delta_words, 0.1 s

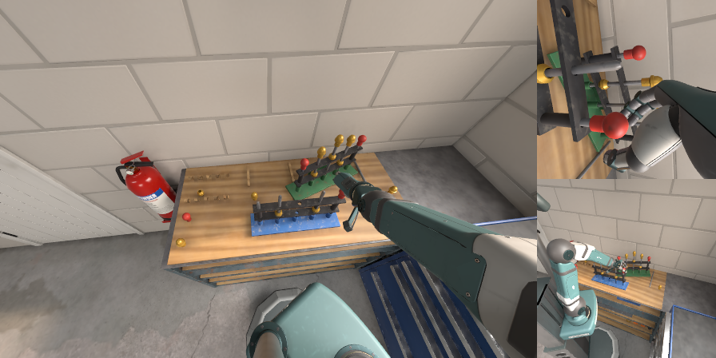R 277 527 336, 50 81 32, -49 -4 87, 48, tips 15 15 124, 24 78 125, 6 78 125. Base. Head 53 54. Camera 763, 0 81 58, 100 0 0

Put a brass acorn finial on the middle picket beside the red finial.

R right 8 up 3 away 5 cw 1 close 1t500500500i500500500m500500500 B500500500
